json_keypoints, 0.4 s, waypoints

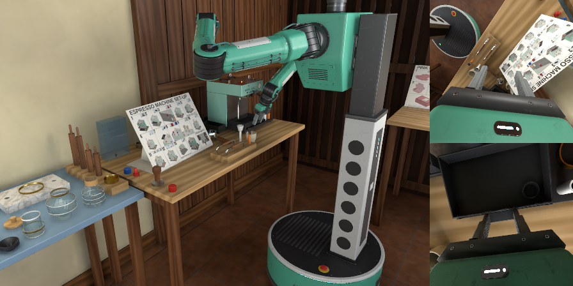R 506 -127 54, 38 1 -93, 0 -100 -1, 49. L 454 360 404, 1 0 -100, 86 51 1, 61. Base. Camera -504 1463 628, 60 -72 -35, -77 -64 -2
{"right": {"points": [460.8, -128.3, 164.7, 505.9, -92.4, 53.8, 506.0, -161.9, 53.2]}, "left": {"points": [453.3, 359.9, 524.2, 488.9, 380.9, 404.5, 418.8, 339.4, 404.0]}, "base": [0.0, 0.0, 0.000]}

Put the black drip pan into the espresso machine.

{"right": {"points": [460.3, -129.2, 162.3, 505.7, -98.3, 51.6, 505.9, -157.7, 51.0]}, "left": {"points": [453.2, 359.2, 524.4, 488.9, 380.1, 404.6, 418.8, 338.6, 404.2]}, "base": [0.1, -0.6, 0.000]}
